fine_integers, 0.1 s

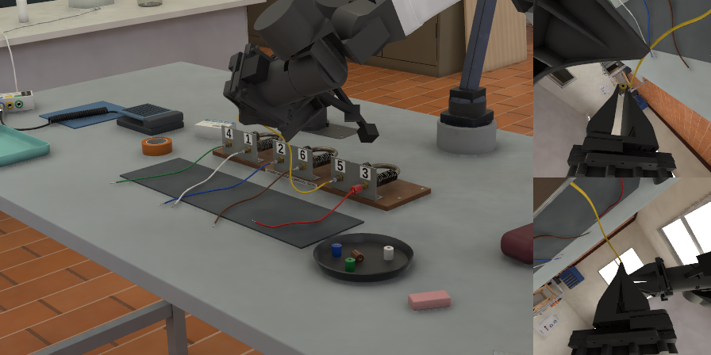R 405 -48 933, 93 11 -35, 5 91 42, 0. L 456 -75 967, 5 -93 -37, 63 32 -71, 11. Camera 1302 758 1293, -68 -65 -33, -68 73 -4
40520,-4793,93251,3338,19167,3839,0,45634,-7538,96672,7294,21873,-14580,1091

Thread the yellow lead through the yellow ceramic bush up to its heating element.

40682,-5218,93352,3493,19035,3611,0,46336,-7806,97096,7160,21562,-14446,723
